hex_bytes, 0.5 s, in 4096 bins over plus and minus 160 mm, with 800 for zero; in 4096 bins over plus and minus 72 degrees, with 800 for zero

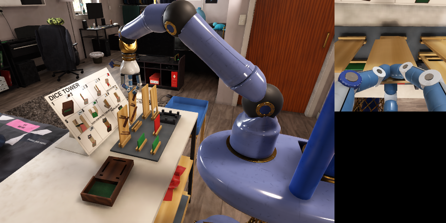R -171 370 863, -4 100 2, 74 1 67, 1, tips 0 -6 146, 6 3 144, -11 7 146. Base. Camera 594, 0 49 87, 100 0 0

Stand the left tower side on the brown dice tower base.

7512B76D27F47E67E9EF9800800800800800800800800800800800800
